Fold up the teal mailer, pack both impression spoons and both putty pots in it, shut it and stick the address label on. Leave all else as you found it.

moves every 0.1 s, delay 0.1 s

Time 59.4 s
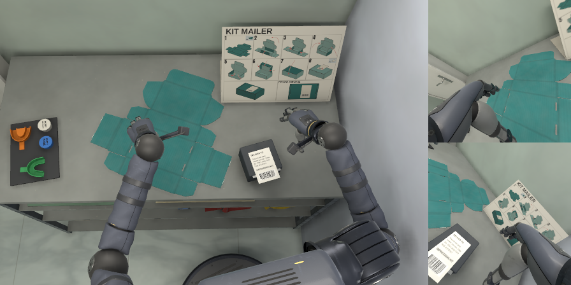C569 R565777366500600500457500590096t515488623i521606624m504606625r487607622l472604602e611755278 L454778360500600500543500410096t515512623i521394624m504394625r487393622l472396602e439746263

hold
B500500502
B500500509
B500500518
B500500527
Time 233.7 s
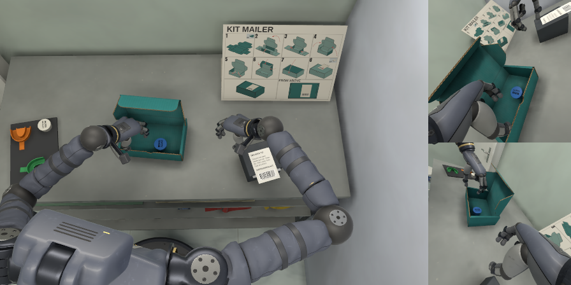C569 R515793366487598488429500570045t515517625i524577625m507577625r490540566l479539559e575732288 L435801367500600500435500424055t515488624i524418625m506418625r490460566l479461559e357785314

L446501496500494500500
L446501499499494501500
L446501502499494501500
L447502505500494500500
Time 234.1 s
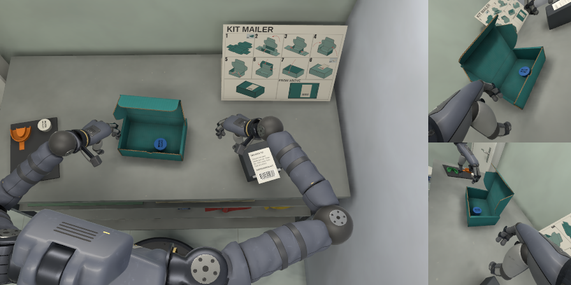C569 R515793366487598488429500570045t515517625i524577625m507577625r490540566l479539559e575732288 L412801366500600500443500418055t515488624i524418625m506418625r490460566l479461560e339780302

L448504511500494500500
L449506517500494500500
L451507521500494500500
L452508523500494500500
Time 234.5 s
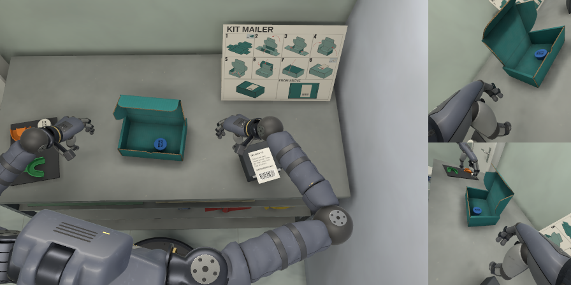C569 R515793366488598488429500570045t515517625i524577625m507577625r490540566l479539559e575732288 L389803371501600500450500413055t515488624i524418625m506418625r490460566l479461560e325772293

L452508523500494501500
L452508523500494501500
L452508523500494500500
L452508523500494500500
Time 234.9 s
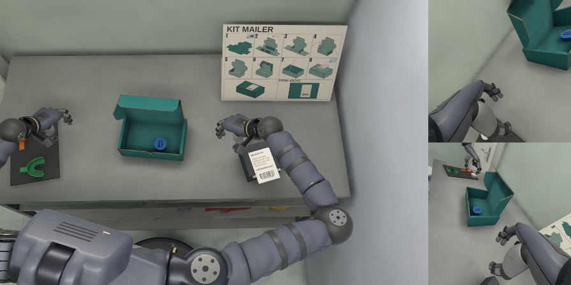C569 R515793366488598488429500570045t515517625i524577625m507577625r490540566l479539559e575732288 L368806381500600500458500409055t515488624i524418625m506418625r490460566l479461560e320766290

L453508523500494500500
L456508522501495500500
L472505513501497501500
hold
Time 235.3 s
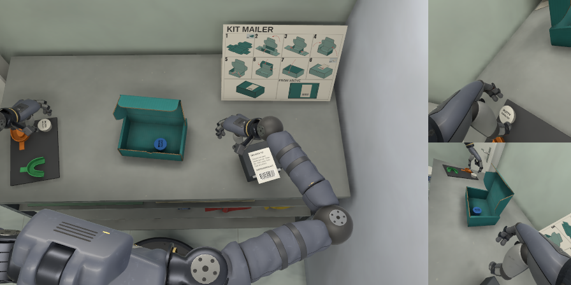C569 R515793366488598488429500570045t515517625i524577625m507577625r490540566l479539559e575732288 L349810391501600500465500406055t515488624i524418625m506418625r490460566l479461560e319764291

L500499500
hold
L500502500t500503500i500497500m500497500
L497513501
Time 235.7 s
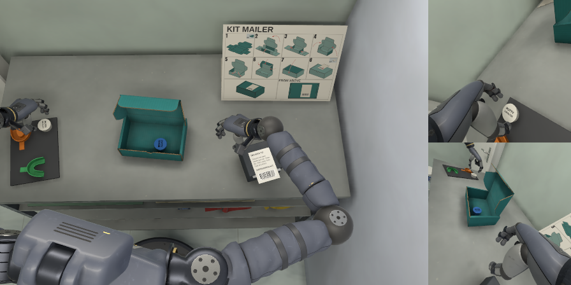C569 R515793366488598488429500570045t515517625i524577625m507577625r490540566l479539559e575732288 L348810391500600500466500406055t515488624i524418625m506418625r490460566l479461560e319764292

L494524503
L495525502
L498521500
L500515500
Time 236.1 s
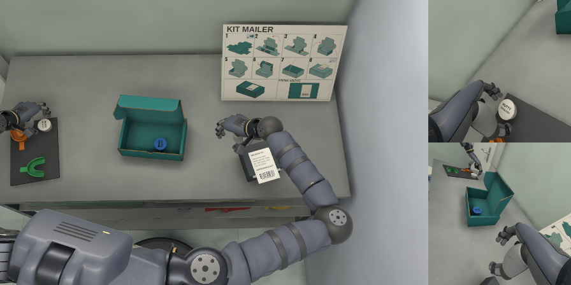C569 R515793366488598488429500570045t515517625i524577625m507577625r490540566l479539559e575732288 L346819392500600500466500406060t515491624i524416625m506415625r490460566l479461560e321767292

L501510500
L500504500500499500500
hold
L500500500500500500500
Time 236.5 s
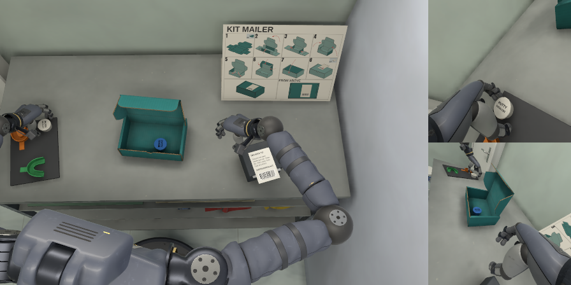C569 R515793366488598488429500570045t515517625i524577625m507577625r490540566l479539559e575732288 L346822392500600500466500406060t515491624i524416625m506415625r490460566l479461560e322769292

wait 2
Lt500495500i500504500m500504500
Lt500487500i500512500m500512500
Li500512500m500512500
Lt500498500i500504500m500504500
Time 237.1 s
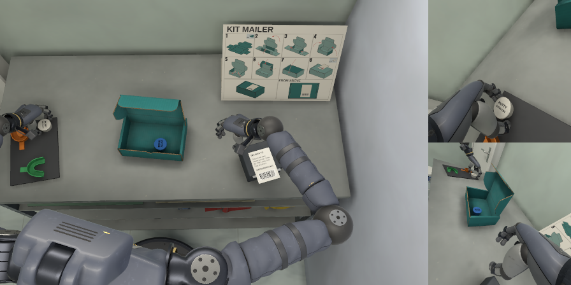C569 R515793366488598488429500570045t515517625i524577625m507577625r490540566l479539559e575732288 L346822392500600500466500406044t515482624i524424625m506423625r490460566l479461560e322769292

Lt500497500i500501500m500501500r500500499l500500499
Lt501491498i499504499m500502499r500500497l500500498
L500499499t501485497i499507498m500506498l501500497
L500495499i499508499r500500497
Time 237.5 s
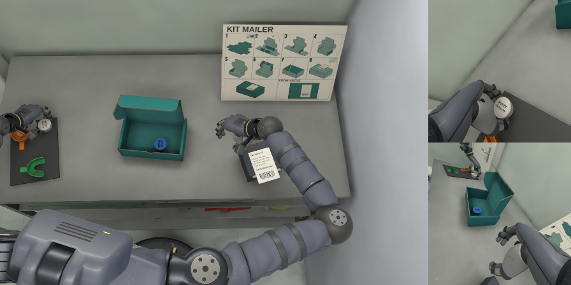C569 R515793366488598488429500570045t515517625i524577625m507577625r490540566l479539559e575732288 L346822392500600500466500406038t515479624i524426625m506427625r490460565l479461559e322769292

L500487500i499510499m500505499r500500497l501499497
L500470500r500500497
L504456497500501500500t501493499i499507499m500502500r500500497l500500498
L517459488500503500500t501492499i499507499r500500497l500500498
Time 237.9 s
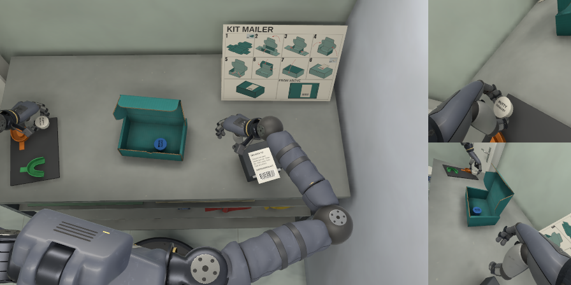C569 R515793366488598487429500570045t515517625i524577625m507577625r490540566l479539559e575732288 L346813391500600500466500406034t514477624i524426626m506430624r490460561l479460555e320766292

L531471478500504500500l500500498
L540485471499506500500r500499498l500499498
L543493469499506500500t502489498i499508498
L544497469500506499500t502488497m500503499r500499499l500499499
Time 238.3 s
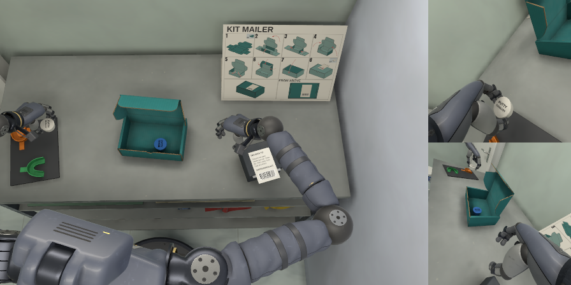C569 R515793366488598488429500570045t515517625i524577625m507577625r490540566l479539559e575732288 L358803383499600500461500408035t514478624i524426626m506429624r490460558l479460552e316761289

L544498469500507499500t502487497i499509498r499499499l500499499
L544498469499507500500i499510498m500504499
L545498469499507500500r500499499
L545497470500506500500r500498499
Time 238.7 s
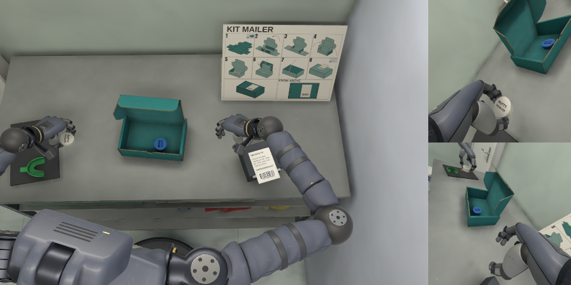C569 R515793366488598488429500570045t515517625i524577625m507577625r490540566l479539559e575732288 L379802368499600500451500413034t515477624i524426625m506430624r490459557l478459551e317763286

L541497471500506499500
L525498482
hold
L500500500t502489499i499509499m500503500
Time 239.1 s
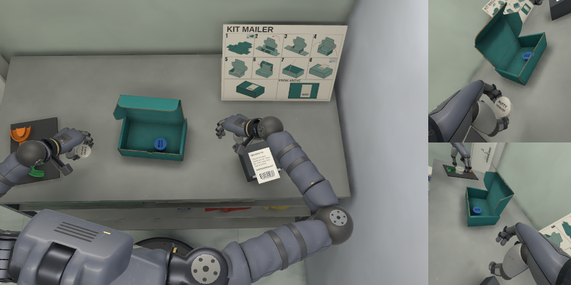C569 R515793366488598488429500570045t515517625i524577625m507577625r490540566l479539559e575732288 L394801359500600500445500416034t515477624i524426625m506430624r490457556l478459551e320768287

Lt501492499i499508499m500502500
L500500500
Lt501491498
L513500500500502500500
L534500500500505500500
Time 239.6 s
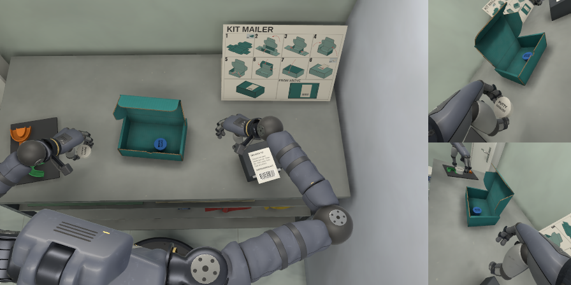C569 R515793366488598488429500570045t515517625i524577625m507577625r490540566l479539559e575732288 L393801359500600500445500416035t515478624i524426625m506430625r490457556l478459551e320768287

L550500500500506500500
L555500500500506501500
L554500504500507501500
L551499512500507500500
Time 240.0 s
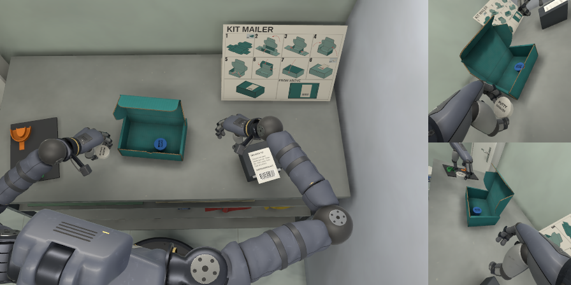C569 R515793366488598488429500570045t515517625i524577625m507577625r490540566l479539559e575732288 L412801359500600500439500421035t515478624i524426625m506430625r490457556l478459551e333778298

L544501524500507499500
L534505537500507499500t502488498i499509499m500503499
L522517537500506500500t502487498
L511534526t502486497i499510498m500504498
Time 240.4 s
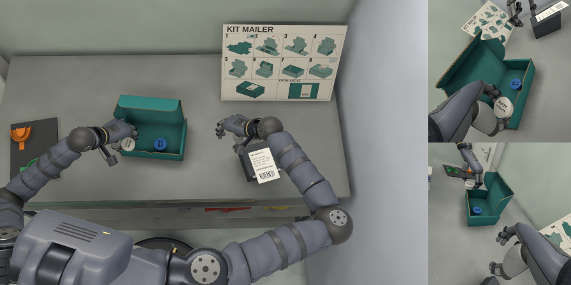C569 R515793366488598488429500570045t515517625i524577625m507577625r490540566l479539559e575732288 L431802369500600499431499428035t515478624i524427626m506430625r490457556l478459551e351783312

L504543512501501499500m500504499
L500539504
L499530500
L499522499
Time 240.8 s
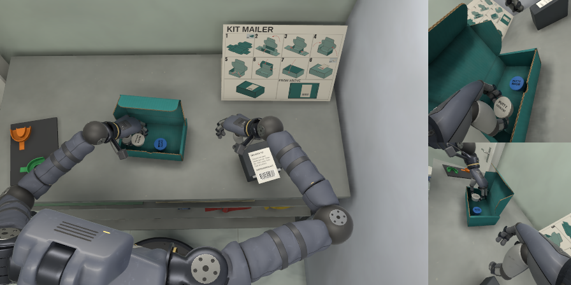C569 R515793366488598488429500570045t515517625i524577625m507577625r490540566l479539559e575732288 L435817376500600499428499430034t515478624i524427626m506430625r490457556l478459551e355785312

L499514500t501491498i499508498m500501499
hold
hold
Li499507499
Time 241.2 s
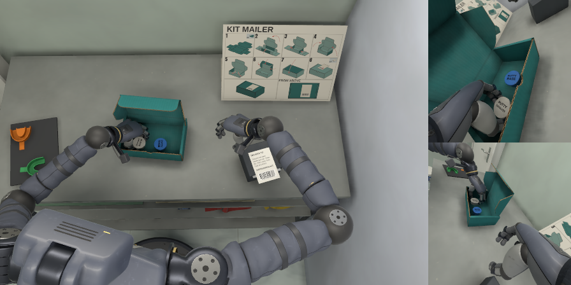C569 R515793366488598488429500570045t515517625i524577625m507577625r490540566l479539559e575732288 L434824376500600500428500430035t515478624i524427625m506430624r490457556l478459551e356787309

hold
hold
hold
L499500500
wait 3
Lt501496500i499504500m500501500
Lt501500500i500501500m500501500
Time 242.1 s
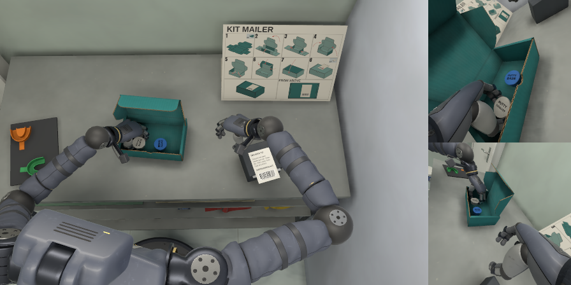C569 R515793366488598488429500570045t515517625i524577625m507577625r490540566l479539559e575732288 L434824376500600500429500430035t515478624i524426625m506430624r490457556l478459551e355787309

Lt500501500i500499500m500498500
Lt500502500i500497500m500497500
Lt500503500i500496500m500495500
Lt500508500i500493500m500492500r500501502l500501501
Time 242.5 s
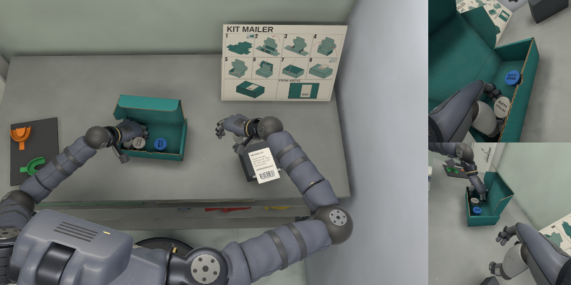C569 R515793366488598488429500570045t515517625i524577625m507577625r490540566l479539559e575732288 L434824376500600500429500430039t515480624i524424626m506428624r490457556l478459551e355787309

Li500495500m500493501r500503503l501503503
Lm500495501r500502506l501502505
Lr500501504
Lm500498500l500500502
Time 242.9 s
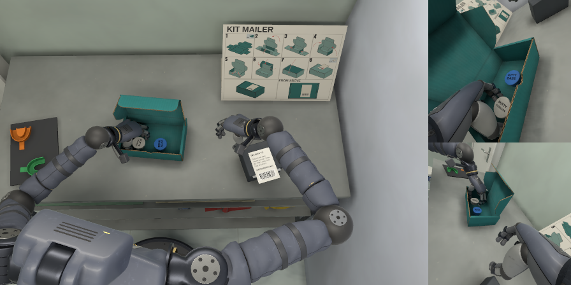C569 R515793366488598488429500570045t515517625i524577625m507577625r490540566l479539559e575732288 L434824376500600500429500430053t515487624i524418626m506419625r490460561l479461555e355787309

L500496500r500500502l500500502
L500489500
L500478500r500500502
L500467500r500500502l501500502
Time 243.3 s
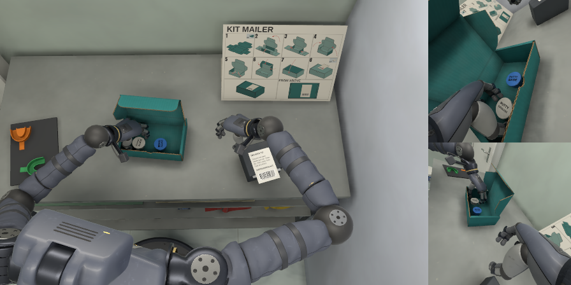C569 R515793366488598488429500570045t515517625i524577625m507577625r490540566l479539559e575732288 L434821376500600500429500430055t515488624i524418626m506418625r490460563l478461557e355787310

L499470500r500500502
L499485500r500500502
L500497500l500500501
hold
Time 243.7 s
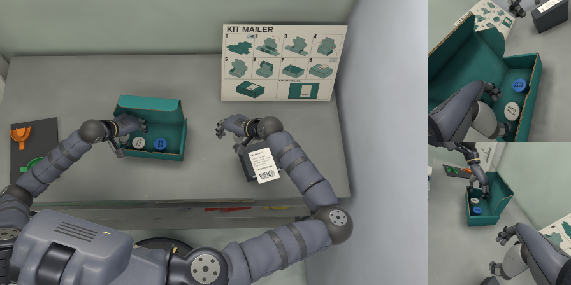C569 R515793366488598488429500570045t515517625i524577625m507577625r490540566l479539559e575732288 L434811376500600500429500430055t515488624i524418626m506418625r490460566l479461559e355784313

L500500500
L498490497500501500500t500491500i500508500m500508500
L494473491500502500500t500488500i500512500m500512500
L484469483500505500500t500489500i500513500m500512500
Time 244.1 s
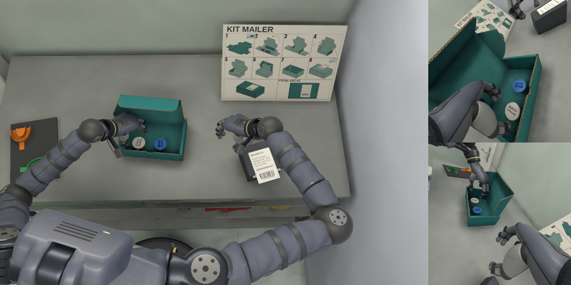C569 R515794366488598488429500570045t515517625i524577625m507577625r490540566l479539559e575732288 L433808375500600500428500431045t515483624i524423626m506423625r490460566l479461560e354783313

L473481472500508500500t500490500i500513500m500512500
L463494468500509500500t500491500i500507500m500505500
L457499470499509500500t500497500i499505500m500505500
L455500475499510500500t500496500m500503500
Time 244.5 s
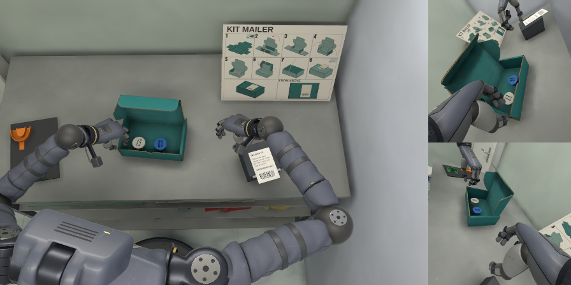C569 R515793366487598488429500570045t515517625i524577625m507577625r490540566l479539559e575732288 L421801364500600501421501439020t515471624i524437626m506435625r490460566l479461560e342779308

L454501477499510500500t501493498i499505498m500504498r500500499l500499499
L453502480499510500500t500498500i500500499m500501500r500501500l500499500
L451503484500510500500r500500501
L450504489500509500500r500500501e468464469
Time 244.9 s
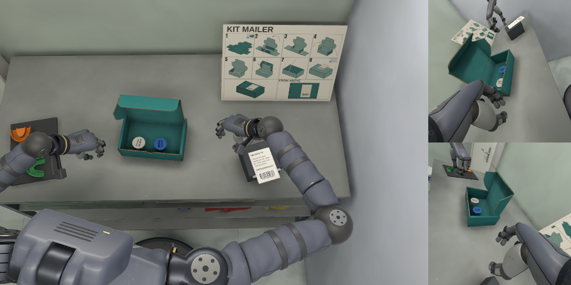C569 R515793366487598488429500570045t515517625i524577625m507577625r490540566l479539559e575732288 L401801354500600500412500452013t515467624i523439625m506438625r490460566l479461559e322768294

L449506494499509500500
L449508497499510500500l500501500
L449508499500510500500
L450507499500509500500
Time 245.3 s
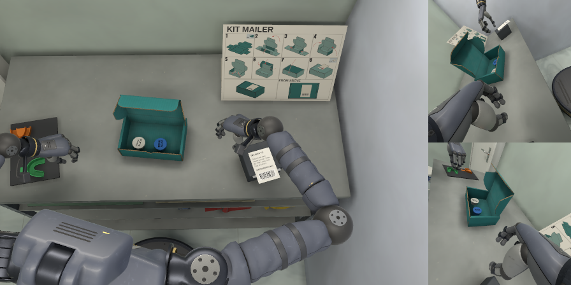C569 R515793366487598488429500570045t515517625i524577625m507577625r490540566l479539559e575732288 L379804352500600500406500465016t515468624i523438625m506438625r490460567l478461560e310752282

L449507498500509501500
L449508498500510501500
L449508498500510500500
L449508498500510500500
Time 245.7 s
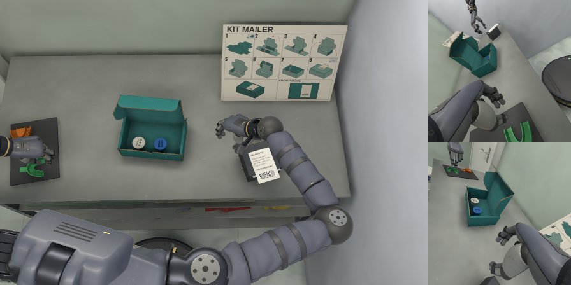C569 R515793366487598488429500570045t515517625i524577625m507577625r490540566l479539559e575732288 L357807351500600500402500478016t515469624i523438625m506438625r490460567l478461560e306740278

L449507498499510501500
L461505498499508501500
L482503499
hold
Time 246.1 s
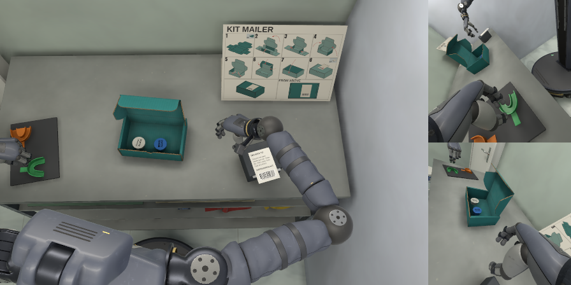C569 R515793366488598488429500570045t515517625i524577625m507577625r490540566l479539559e575732288 L338810350501600500401501490016t515469624i523438625m506438625r490460567l478461560e306739277

hold
L501500499500500500500
hold
hold
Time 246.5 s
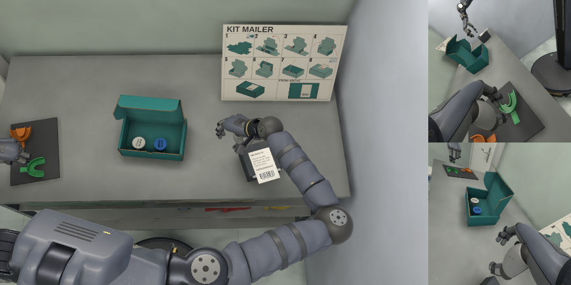C569 R515793366488598488429500570045t515517625i524577625m507577625r490540566l479539559e575732288 L338810350500600500401500490016t515469624i523438625m506438625r490460567l478461560e306739277

L500513499500499500500
L501524498500498500500
L501526498
L500521500
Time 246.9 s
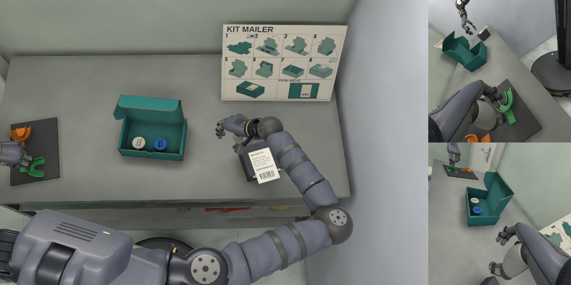C569 R515793366488598488429500570045t515517625i524577625m507577625r490540566l479539559e575732288 L338816350501600500401500488016t515469624i523438625m506438625r490460567l478461560e307743277

L500515500
L500509500
L500504500
hold
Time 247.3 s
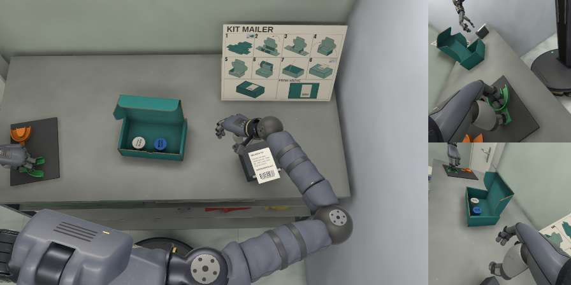C569 R515793366488598488429500570045t515517625i524577625m507577625r490540566l479539559e575732288 L338822350501600500401501488015t515469624i523438625m506438625r490460567l478461560e308749277

hold
Lt500495500i500503500
hold
Lt500494500i500499500
Lt500494500
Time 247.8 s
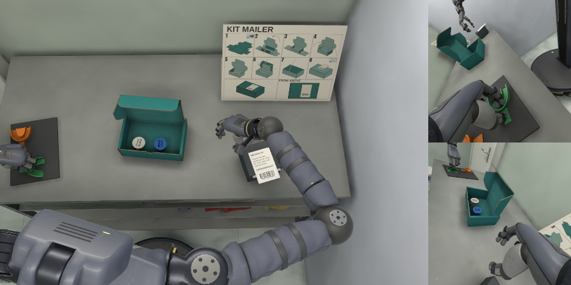C569 R515793366488598488429500570045t515517625i524577625m507577625r490540566l479539559e575732288 L338822350500600500401500488012t515466625i524439625m506439625r490460567l478461560e308749277

Lt500495500
Lt500494499
Lt500496499i500501500m500501500r500500499
Lt501493497i500503499m500503499r500500497l501499498
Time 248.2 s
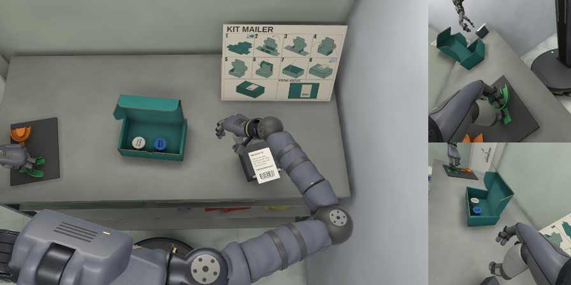C569 R515793366488598488429500570045t515517625i524577625m507577625r490540566l479539559e575732288 L338822350500600500401500488007t515460625i524437625m506438625r490460567l478461560e308749277

Lt501490496i499505499m500505498
Lt501491496r500500497l501499497
Lr500500497
L500496500m500505499r500500497l500500498
L501489500500499501500r500500497l500500498
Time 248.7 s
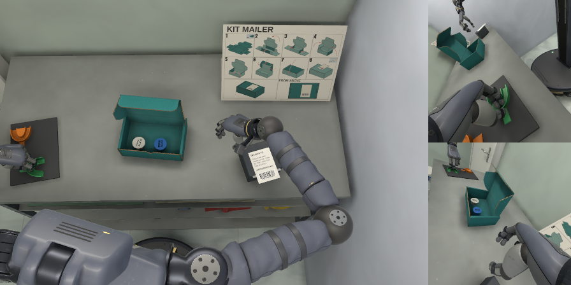C569 R515793366488598488429500570045t515517625i524577625m507577625r490540566l479539559e575732288 L338822350501600500401501488004t515458623i523439625m506440624r490460562l479460556e308749277

L508472504500497501500r500500497l500500498
L518459507500494500500
L531461509501489498500i500504499r500499497l500499498
L542472509501485497500e496477502
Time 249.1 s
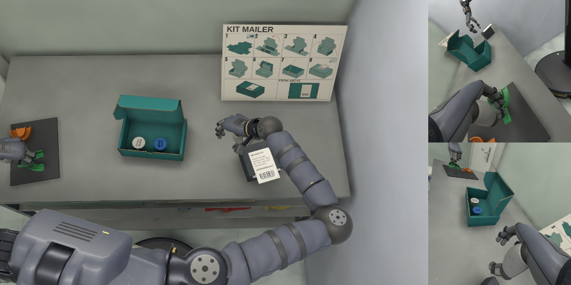C569 R515793366488598488429500570045t515517625i524577625m507577625r490540566l479539559e575732288 L344809352500600500402500481003t515458623i523439625m506440625r490460559l479460554e306741277

L548484510502483496500
L550492511502482496500r499499499l500499498
L552495511502481496500
L553495511503481496500
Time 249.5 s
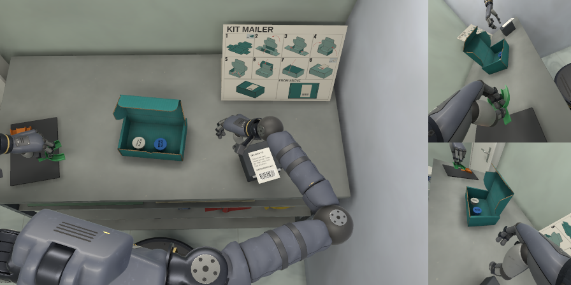C569 R515793366488598488429500570045t515517625i524577625m507577625r490540566l479539559e575732288 L364803356504600503410505457003t515458623i523439625m506440625r490459557l478459551e305737278

L554495510503481496500r500498499
L555494510503481495500
L554494510503481495500
L549495510503483496500e531555515
